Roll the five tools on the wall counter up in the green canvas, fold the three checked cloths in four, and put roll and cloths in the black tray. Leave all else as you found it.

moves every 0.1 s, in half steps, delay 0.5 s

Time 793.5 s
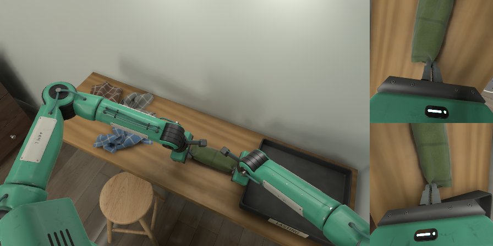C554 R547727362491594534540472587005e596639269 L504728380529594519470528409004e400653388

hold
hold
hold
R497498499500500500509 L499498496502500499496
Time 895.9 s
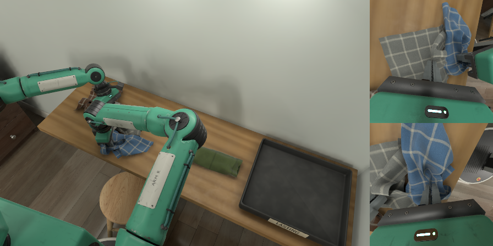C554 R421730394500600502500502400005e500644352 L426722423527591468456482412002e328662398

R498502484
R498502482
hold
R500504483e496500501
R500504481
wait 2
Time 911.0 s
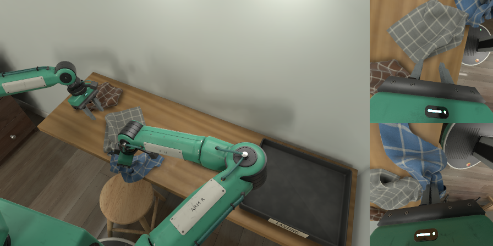C554 R440720367469595503490500400003e538646326 L407712420531594485456500410042e305656391

R504488494 L501496496
R509478495500498500500 L501494491499500498500
R513466495 L502490487499500496500
R518458496500496500500 L501490485498500494500
R521456495 L502490482498500494500
R525460498500496500500 L502492482498500494500
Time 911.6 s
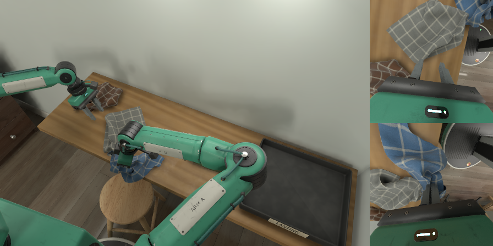C554 R440720367469595503489500401003e538646326 L407712420531594485456500410042e305656391

R527466499500492500500 L502490482497500492500
R528468501500490500500 L503490484495500491500
R531470504500486500500 L502490482495500491500
R534472507500482500500e509496484 L504490482497500491500
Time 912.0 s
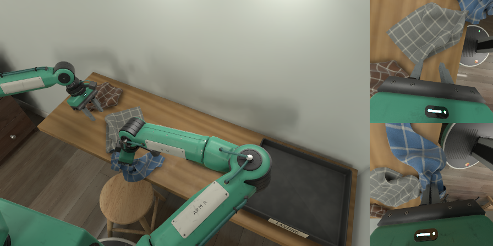C554 R442714367469595503491500400003e540643323 L408711419533593484456500410042e303656391

R537474510500482500500 L504490482496500489500
R541476513500482500500 L502490482494500489500
R545480518500482500500 L502492482495500491500
R548482521499482498500 L505490483495500491500
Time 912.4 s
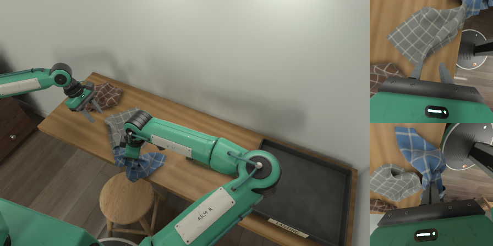C554 R448707367469595501496500400003e544642318 L408709415538591482457500410042e301657390

R545484520499484498500 L505492483497500491500
R538488518500486500500 L502492487497500491500
R530492513500490500500 L500494487
R522496509500492500500 L501496491497500497500
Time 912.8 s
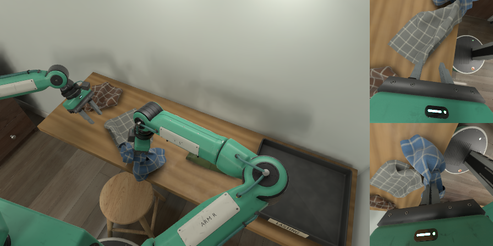C554 R457701370469595497511500401003e547642313 L409708412545587478457500410042e297659388

R512498504
R504498501 L501498497499500498500
hold
hold
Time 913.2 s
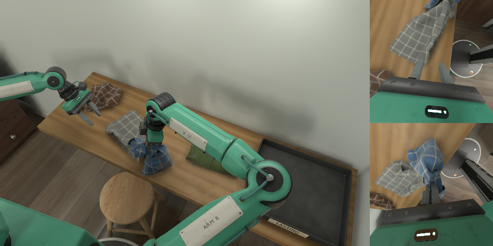C554 R465698374470595493521500402003e548643312 L409707409550583476457500410042e295661387

hold
hold
R497498499
hold
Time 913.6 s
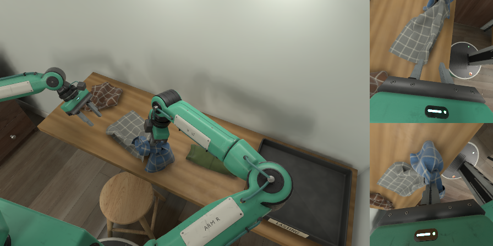C554 R468698376470595492524500403003e548643311 L410706408551582475457500410042e295661387

hold
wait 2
R501512502502496499500
R504528505502492499500
R505542507500490500500e495516515
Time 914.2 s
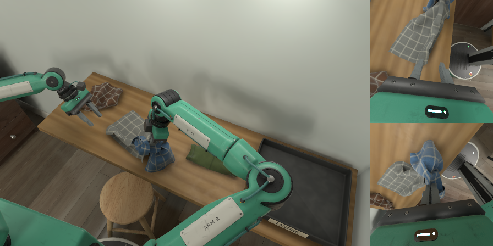C554 R468698376470595492524500403003e548643311 L410706408552582475457500410042e295661386

R505550509500488500500
R505548509500486500500
R505540507500486500500
R503528503500486500500
R503518501500488500522
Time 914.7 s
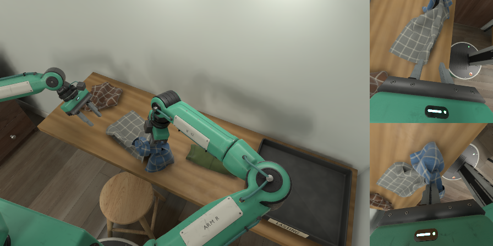C554 R468701377470595492527501404003e548645312 L410706408552582475457500410042e295661386

hold
hold
hold
R499498498500500500520
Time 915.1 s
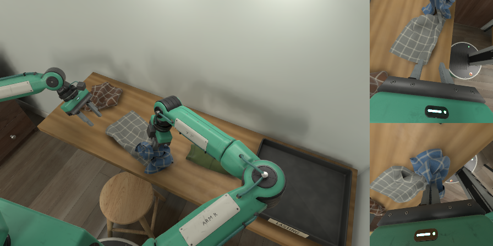C554 R469710379471595489535500406003e547649315 L410706408552582475457500410042e295661386

hold
R499496498501506502500
R501492497499518504500
R506486498499528509500
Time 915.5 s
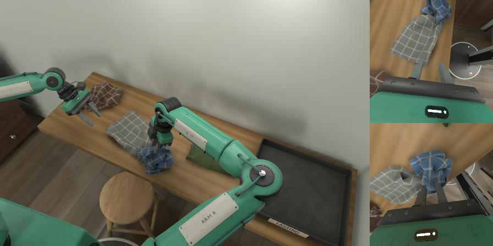C554 R469713379471595487540500409025e546650316 L410706408552582475457500410042e295661386

R509482497500532511500
R515476495498532511500
R520470495498534511500e519494464
R524466496500534511500
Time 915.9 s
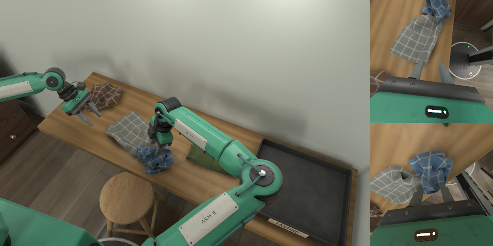C554 R469713379470595488537500407045e547650315 L410706408552582475457500410042e295661386

R524466496500530511500
R523468494499526509500
R518474496500520506500
R513482495499512504500
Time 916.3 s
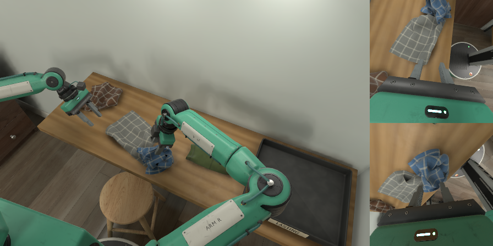C554 R471710379462592494518501402045e550651310 L410706408552582475457500410042e295661386

R508490497499506503500
hold
hold
hold
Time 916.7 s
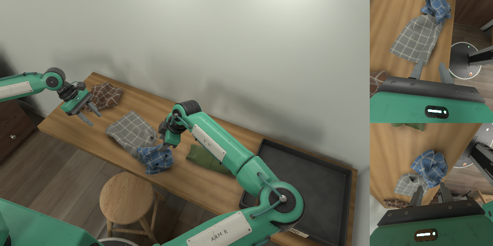C554 R476703379455589502496500400045e555650301 L410706408552582475457500410042e295661386

R495498504499506498500 L499498498501496502500
R489498512499514496500 L497500499501490504496
R485498522496524495500 L496500501500484506500
R482500527495530493500 L496502501500480506497
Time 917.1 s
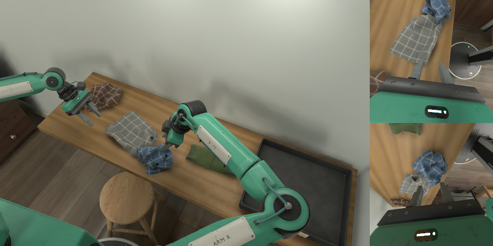C554 R478701378453588505490500401045e556650298 L410706408552582475457500410042e295661386

R482500532495534493500e478472535 L499502503500476506500
R482498532495534493500e477470536 L499502503501476508497
R481498530495534491500e475476538 L496502501501476508500
R481500530495534491500e473480539 L496502501501478508500
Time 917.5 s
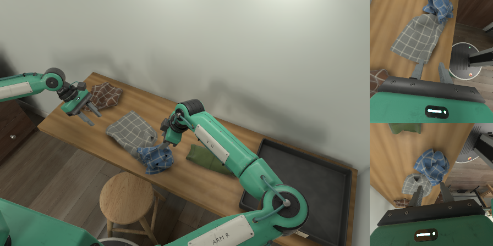C554 R477701380455589507483499401045e555649299 L410706408551583478461499408038e295661386

R481498530495534493500e472478540 L497502503501478508500
R481498530495534493500 L499504503501476508495
R481498530494534494500 L498504501501476508500
R481500530493534492497 L496504501501478508500
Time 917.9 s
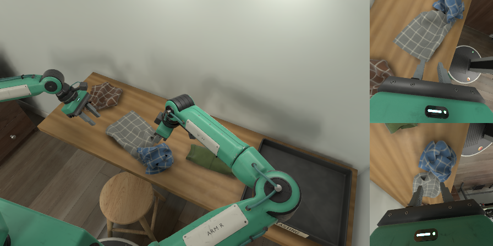C554 R473701387462592513460496409045e551644305 L409707409549586486477498403033e294659386

R483500529495532491497 L497504503501478508500e508486504
R481498530495532491500 L496504501500476506496
R480498528495534493500 L498504501501476508500
R480498528495534493500 L498504501501476508497
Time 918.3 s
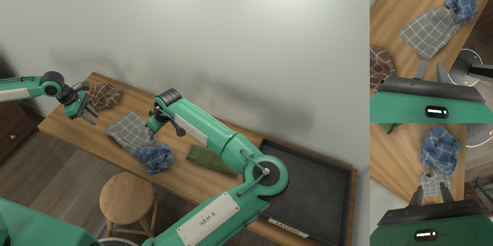C554 R469701394472594517438496422045e546639313 L409708410546589495494497400028e294656386

R482500527495534491500e453476540 L499504503501478508500
R482500527495534491500e452478538 L496504501501478508500
R480500528494534494500e452484538 L496504501501476508500
R480500528494534496500 L498504501498476507495
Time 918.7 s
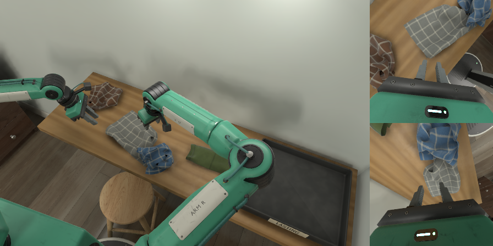C554 R465701401481597518421496439042e538634321 L408709411541591503511498401024e295653386

R480500526495534498500 L500504500496476506500
R480504526496534499500 L498506501496476506500
R478506527496534501500 L498506501496476506500
R478510527494534502500 L498508501496474506496e520492508
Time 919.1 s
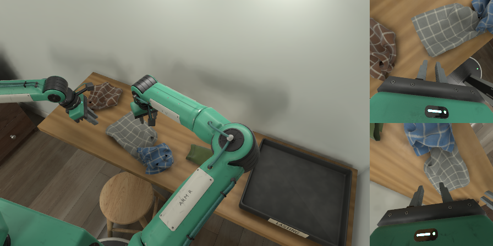C554 R461702407492598517408499461042e529629329 L407711412534594509528499404021e297651387

R478512527494534502500 L500508500494474506500e520488508
R480514526496534501500 L501506502494476506500
R478516527496534501500 L499506503494476506500
R478518527496534501500 L501506502496476506496
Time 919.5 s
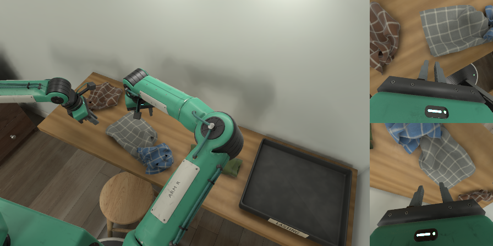C554 R457703413497599514401499485042e520628336 L407712413528595512545499411016e300650388

R478520527494534502500 L501508502496474506500
R477522525494534502500 L501508502496474506500
R477522525496534501500 L499510503494476506500
R476524528496536501500 L499510503494476508500
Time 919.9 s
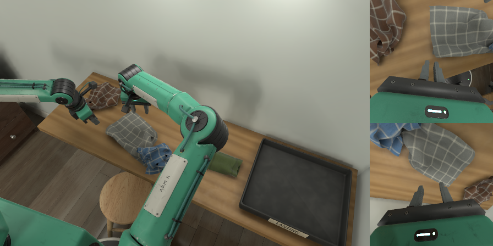C554 R451706420499599510401498514042e509630344 L407714413521597513562497422012e304648390

R478524527494534502500 L501508502496476506500
R477524525494534502500 L503508501496476506494
R480524522496530501500 L503508501496478506500
R482520521498526501500 L501508502496480506500
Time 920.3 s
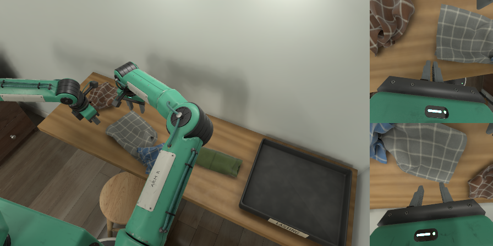C554 R447710426500600506406498535042e502633348 L407716414515598513574497433006e307648391

R488514515498520501500 L500506500497484503500
R490508508498514501500 L502502499499490503500
R496504501500508500500 L501500497
L501498497500498500500e507496502
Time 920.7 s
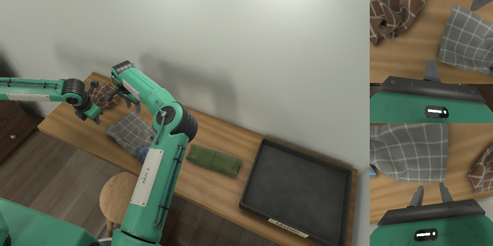C554 R441716432500600502418499557042e493639354 L407718415508599511585499447000e311648393

hold
R501498497
hold
R502504499 L501498497
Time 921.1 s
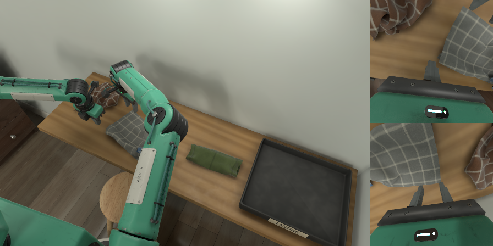C554 R438719435500600500427500568042e486643356 L407720416504599510590500456000e314648394

R502512499
R502522499
R502528499500500500500
R502530499
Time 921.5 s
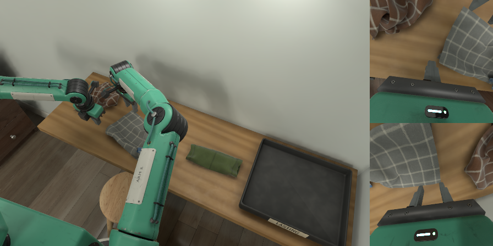C554 R439719435500600500427500568042e486643357 L407720416505599510590500457000e314647394

R502532499
R503528501
R502524499
R500518500
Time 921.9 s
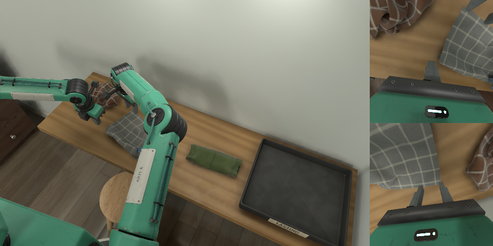C554 R439723436500600500427500568042e486645357 L407720416505599510590500456000e314647394

R500512500
hold
hold
hold
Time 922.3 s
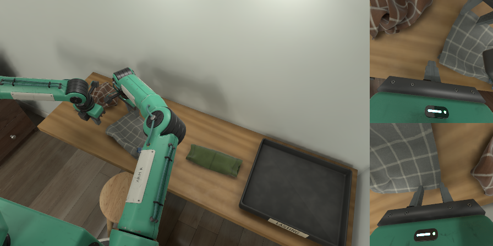C554 R439730436500600500427500568042e485650358 L407720416505599510590500456000e314647394

R502502495500500500493
R504502494500500500490
R504502494500500500494
R504502494500500500490
hold
